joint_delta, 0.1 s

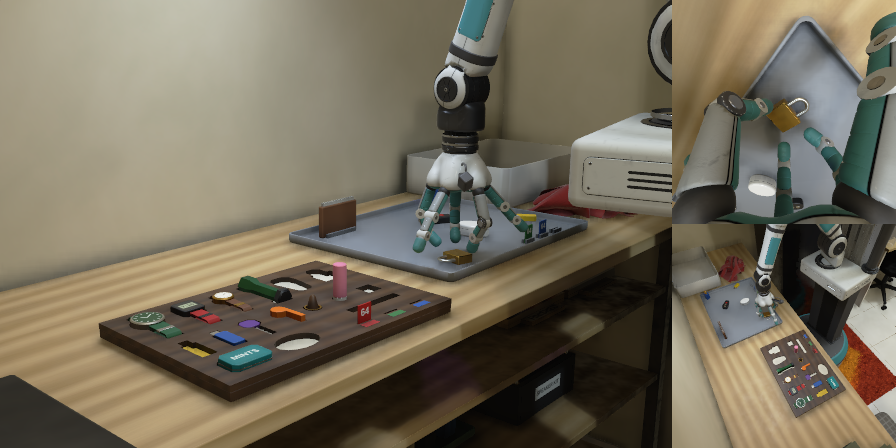R joints 14 30 130 0 20 11, 433 -93 821, 0 0 -100, 91 -42 0, 54, tips 0 -35 147, 113 -37 129, 21 28 147, -20 28 147, -113 -37 129. Torso joints 680. Base. Camera -108 1140 1179, 52 -82 -24, -85 -53 -1

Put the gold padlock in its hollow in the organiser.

R500511497500492500501t500500500i500500500m500500500r500500500l500500500
